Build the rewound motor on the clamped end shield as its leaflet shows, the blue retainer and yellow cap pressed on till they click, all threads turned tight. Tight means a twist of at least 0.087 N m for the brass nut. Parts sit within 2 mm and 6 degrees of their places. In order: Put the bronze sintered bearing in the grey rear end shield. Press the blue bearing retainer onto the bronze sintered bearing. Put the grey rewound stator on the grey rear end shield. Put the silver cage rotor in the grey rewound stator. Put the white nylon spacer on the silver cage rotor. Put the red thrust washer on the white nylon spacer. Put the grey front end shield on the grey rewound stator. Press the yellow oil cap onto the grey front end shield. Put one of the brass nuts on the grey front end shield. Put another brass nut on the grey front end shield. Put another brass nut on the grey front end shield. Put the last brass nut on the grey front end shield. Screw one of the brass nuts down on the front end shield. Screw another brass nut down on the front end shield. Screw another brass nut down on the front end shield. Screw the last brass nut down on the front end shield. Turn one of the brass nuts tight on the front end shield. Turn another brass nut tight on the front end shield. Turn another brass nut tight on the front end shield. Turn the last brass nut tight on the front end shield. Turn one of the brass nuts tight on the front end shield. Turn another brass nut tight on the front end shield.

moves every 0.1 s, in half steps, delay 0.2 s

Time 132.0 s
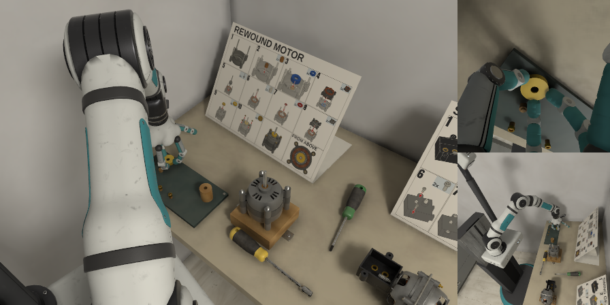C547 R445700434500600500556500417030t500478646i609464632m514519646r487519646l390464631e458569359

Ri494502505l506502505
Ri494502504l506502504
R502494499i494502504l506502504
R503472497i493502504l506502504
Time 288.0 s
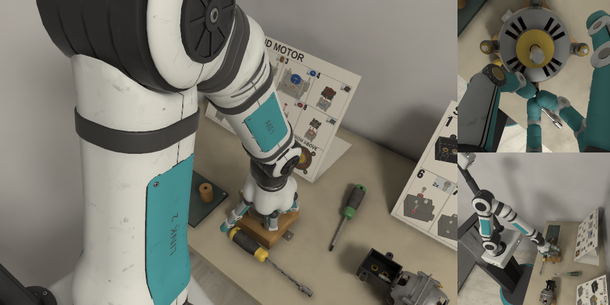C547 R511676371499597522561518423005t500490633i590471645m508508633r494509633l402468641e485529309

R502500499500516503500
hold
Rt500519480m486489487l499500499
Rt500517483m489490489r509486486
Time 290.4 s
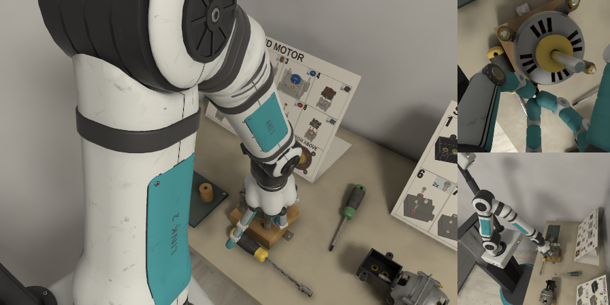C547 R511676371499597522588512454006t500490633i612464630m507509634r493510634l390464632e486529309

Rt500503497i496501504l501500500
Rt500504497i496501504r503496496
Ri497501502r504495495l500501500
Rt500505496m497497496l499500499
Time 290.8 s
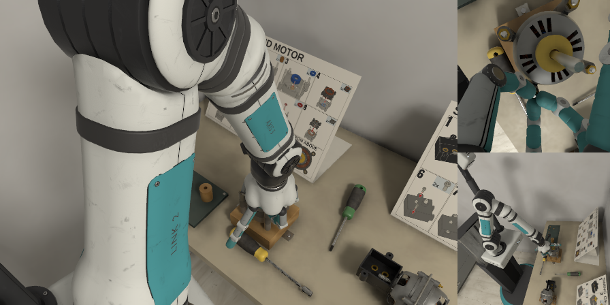C547 R511676371499597522588512454006t500490633i609464632m507508633r493510634l393465634e486529309

hold
Rt500506495m496496496r504494494l498499498
Ri503499498r505493494l498499498
Rt500507495i503499498m495495496l498499498
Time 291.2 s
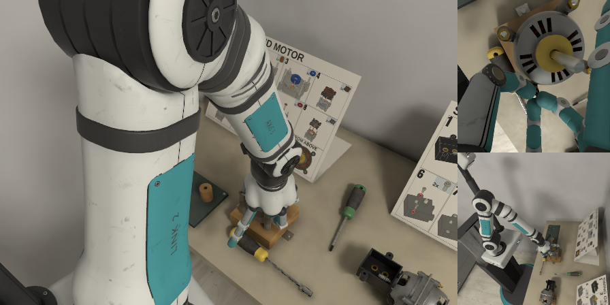C547 R511676371499597522588512454006t500490633i603466638m507508633r493510633l396466637e486529309

hold
Rt500508494i501500499m494495495r506492493l498499498
Rt500509493m494494494r506492493
Ri499500501m493493493r506492492l497499498
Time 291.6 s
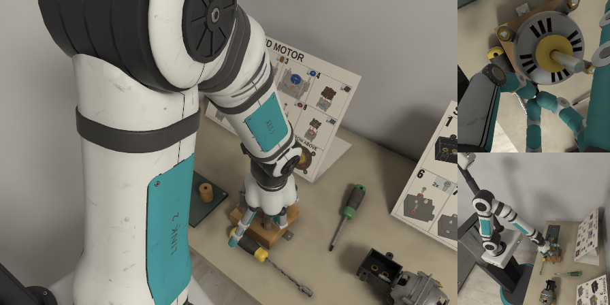C547 R511676371499597522588512454006t500490633i605466636m507508633r493510633l398467638e486529309

Rt500510492i496501502r507491492l497499498
hold
Rt500511491i497501502m492492492r507490491l499500499
Ri494502504l501500500
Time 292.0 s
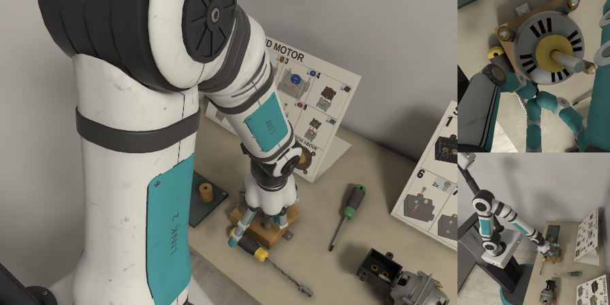C547 R511676371499597522588512454006t500490633i602467638m507508633r493510633l397466638e486529309

Ri493502504r508490490l501500501
Rt500512490i495502503m492491491r508489490l504501503
Ri496501502m491491490r508489489l505502503
Rt500513489i496501502l503501502
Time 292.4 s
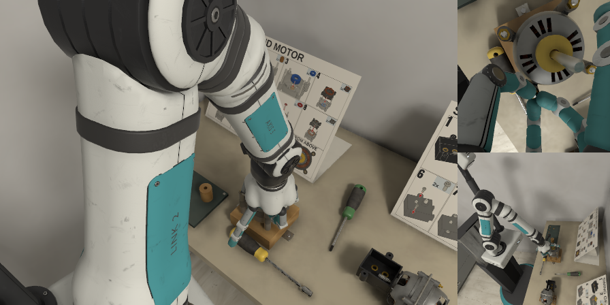C547 R511676371499597522588512454006t500490633i595469642m507508633r493510633l398466638e486529309

Ri496501502r509488488l502501501
Ri497501502l503501502
hold
hold
hold
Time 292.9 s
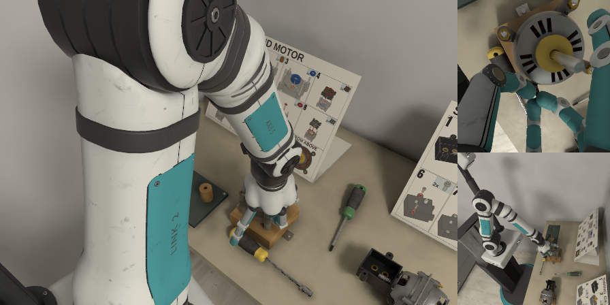C547 R511676371499597522588512454006t500490633i591470644m507508633r493510633l404468642e486529309

R500500497499528506500
R500500497500554513500
R502500499500560516500t500515487m489489488r509487487
R502500499499562514500t500516485m487488486r509485485
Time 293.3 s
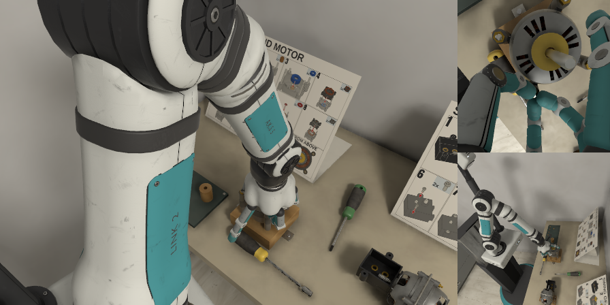C547 R511676371499597522580514441006t500490633i590470645m508508633r494510633l405469643e485529309

R500500500499562514500t500517483m486488485r510485484
R499500498500558513500t500518483r510484484
R499500498499536508500
R499500498500512503500t500518482m485488485
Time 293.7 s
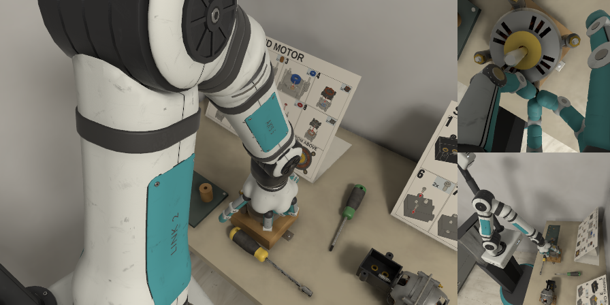C547 R511676371499597522543521412006t500490633i590470645m508508633r494510633l405469643e486529309

hold
hold
Rt500510491m492493493r505491492
Rt500501500m500499500r500499500
Rt500499500m500501500r500501500
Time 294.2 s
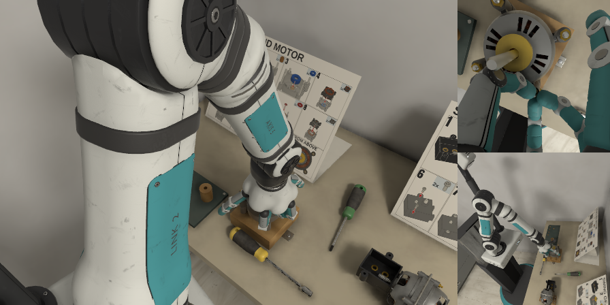C547 R511676371499597522533522408006t500490633i590470645m508508633r494510633l405469643e485529309

Rr499501500
Rt500498500m501501500
R502500499t500498500m501501500r499502500
Rt500497500m502503500r499502500
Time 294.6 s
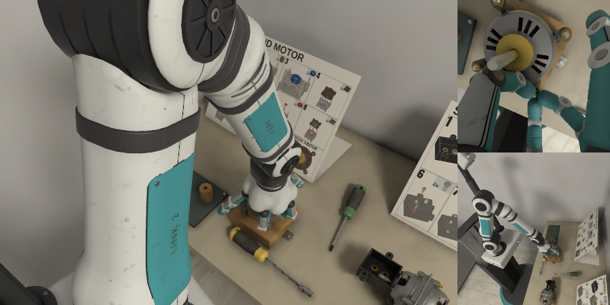C547 R511676371499597522533522408007t500489633i590470645m509508633r494511633l405469643e485529309

hold
R500498497
Rm500501500
R500482497m499499500
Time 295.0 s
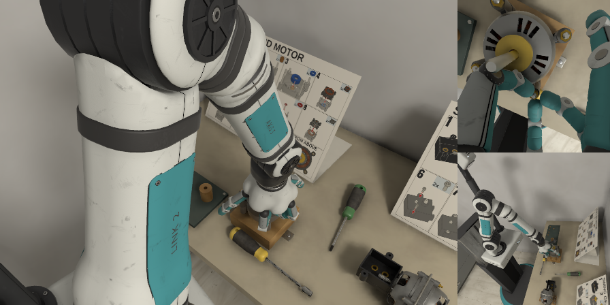C547 R511676371499597522533522408012t500487633i590470645m511511633r493512633l405469643e486529309

R500454497
R500422497500498500500i510497494m499500500r499499500l492497495
R502400499500494500500i516495490m499500500l487496491
R510412510496476501500i516495489m498501500l488496491
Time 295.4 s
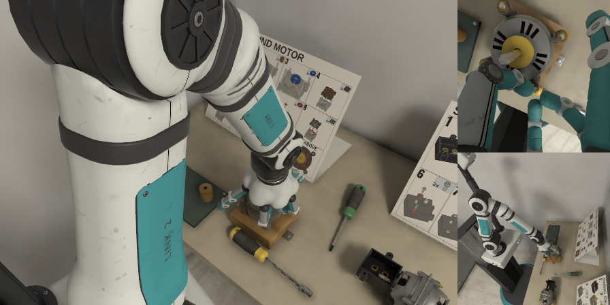C547 R511669371499597523533522408012t500486633i591470645m510510633r493512633l405469643e483527305

R524452527488444502500i512496491l492498493
R536484541485420504500i508498493
R539498545488414507500l496499497
R538504541492414509500i503499497
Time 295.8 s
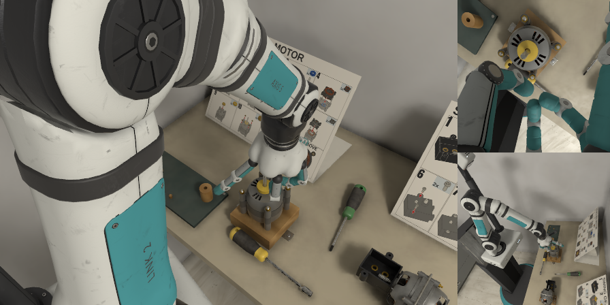C547 R515654375492598516559517421012t500486633i609465633m508511633r492512633l393465634e479525297

R536512538494416512500
R527534527496436511500
R513564513499470506500l496499496
R503574500
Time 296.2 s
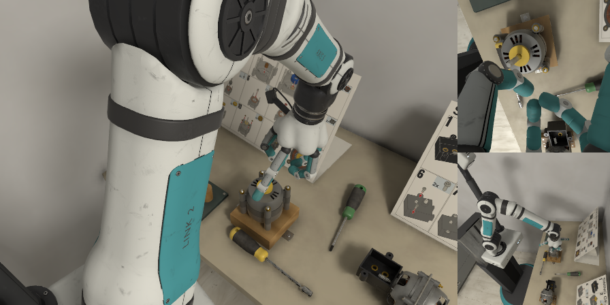C547 R523657384479598500593520471012t500486633i612464629m508512633r492512633l391465633e491532314

R499566496
R499544496502500499500l496498496
R499518498
R499502498
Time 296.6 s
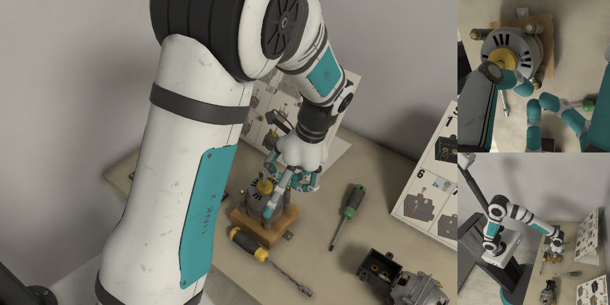C547 R524672385477597498595522478012t500486633i612463629m508512633r492512633l390465632e498538324

hold
R500498497
R500502497l499500499
R500510497
R500514497
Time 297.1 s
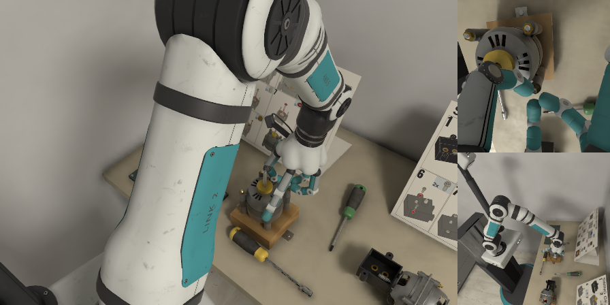C547 R524673385478597499595521478012t500486633i612463629m508512633r492512633l388463630e498539325

R500510497
R500504497t500504500m498497500r502497500
Rt500506500m497496500r503496500
Rm497495500r503495500
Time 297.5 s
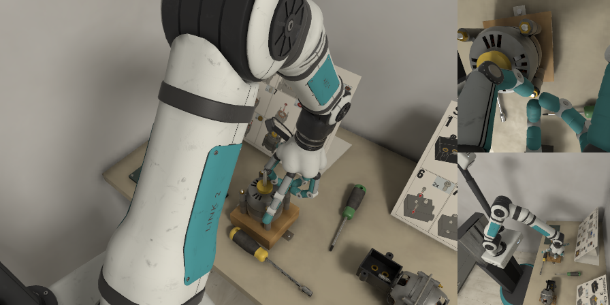C547 R524676385478597499595521478012t500486633i612463629m508512633r492512633l389464631e499540327

Rt500500499m498497499r503495499
Rt500505496i499500501m497496496r503497496l499500499
Ri497501503l501500500
R497500497i496501504r502498497
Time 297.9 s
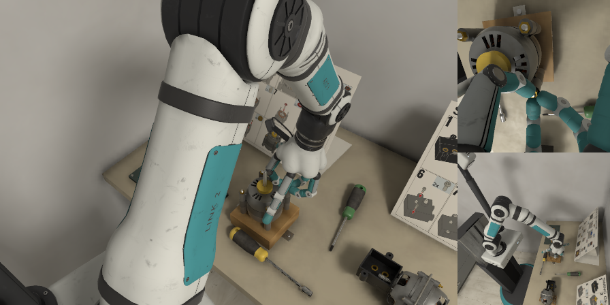C547 R524676385478598499595521478006t500489634i612463629m507509635r493509634l389464631e499540327

Ri496501504r503497497l500500499
R500500497497514500500i498501502m497496496l499500499
R500500497492540499500t500505496m496495495r503496496
R499500498487556500500
